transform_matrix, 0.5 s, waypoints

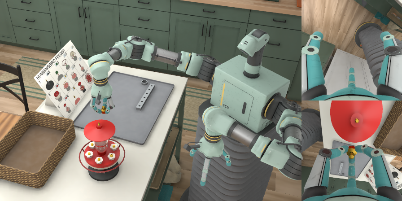R 543 -381 324, -1 0 -100, 27 -96 0, 19, tips 0 -18 146, 15 9 145, -15 9 146. L 429 142 324, 0 0 -100, 0 -100 0, 142, tips 0 82 147, 71 -41 147, -71 -41 147. Base. Camera 1185 679 1362, -51 -59 -63, -76 65 1
right matrix: 0.962 0.272 -0.010 0.543 0.272 -0.962 0.002 -0.381 -0.009 -0.004 -1.000 0.324; gripper: 0.019; thumb: 0.000 -0.018 0.146; index: 0.015 0.009 0.145; middle: -0.015 0.009 0.146
left matrix: 1.000 0.001 -0.002 0.429 0.001 -1.000 0.002 0.142 -0.002 -0.002 -1.000 0.324; gripper: 0.142; thumb: 0.000 0.082 0.147; index: 0.071 -0.041 0.147; middle: -0.071 -0.041 0.147
base: 0.000 0.000 0.000

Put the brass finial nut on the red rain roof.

right matrix: 0.841 0.541 0.000 0.600 0.541 -0.841 -0.005 -0.338 -0.003 0.004 -1.000 0.328; gripper: 0.004; thumb: 0.000 -0.003 0.139; index: 0.002 -0.003 0.137; middle: 0.000 -0.003 0.137
left matrix: 1.000 0.000 0.000 0.428 0.000 -1.000 0.000 0.143 0.000 0.000 -1.000 0.323
